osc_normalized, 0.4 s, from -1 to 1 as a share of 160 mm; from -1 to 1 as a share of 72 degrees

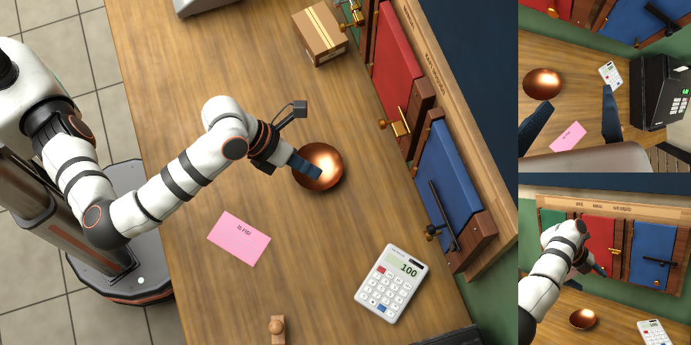R 413 -524 1170, 43 -55 -72, -1 -80 60, 96. Camera 196 -871 2251, 12 35 -93, 80 -58 -12

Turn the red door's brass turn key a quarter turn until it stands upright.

[0.489, 0.060, -0.072, -0.362, -0.022, 0.352, -1.00]
